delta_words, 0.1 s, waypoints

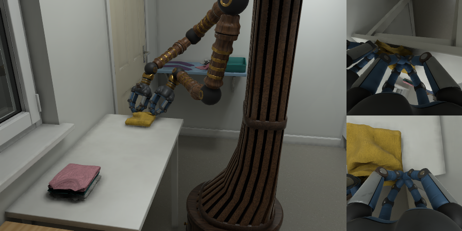R -243 685 1736, -36 83 -42, -53 18 83, 6, tips 0 -14 175, 8 -2 172, 0 11 173, -11 1 173. L -124 683 1705, -54 77 -34, 70 64 32, 4, tips 0 13 176, 8 2 173, 1 -10 174, -12 -2 175. Base. Camera 1521, 0 38 92, 100 1 0

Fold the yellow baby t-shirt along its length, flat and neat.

R left 1 up 1 away 2 tipaway 4 tipright 1 close 3t500499500i504502502m500501500r500499500 L left 1 up 2 away 1 tipaway 4 tipright 1 close 4t500499499i501498500m499501499r503502498 B500501500
